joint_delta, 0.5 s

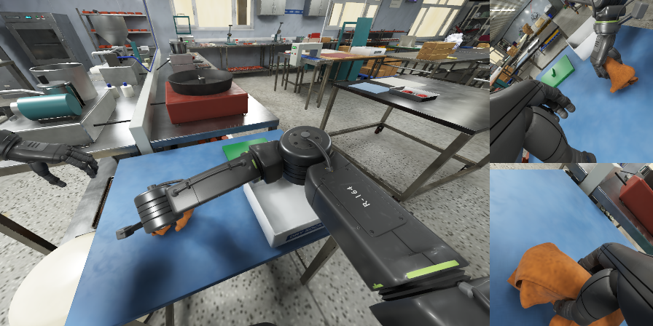R joints 95 -2 -101 103 54 -81 97, 431 152 826, 2 0 -100, 97 25 2, 15, tips 14 23 104, 18 50 106, 3 51 105, -11 47 103, -23 47 92. L joints 116 72 -108 81 138 -80 -69, 494 361 961, 3 -14 -99, -23 96 -14, 55, tips 13 -5 105, 18 -73 105, 3 -73 105, -11 -73 102, -23 -75 92. Torso joints 578. Base. Camera 138 -11 1258, 76 -12 -64, -16 -99 0

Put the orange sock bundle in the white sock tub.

R674561476570644567509487t499503500i500496499m501498500r500497499l500499500 L500501500502499501500501t500500500i500499500m500500500l500500500 T501 B500500500
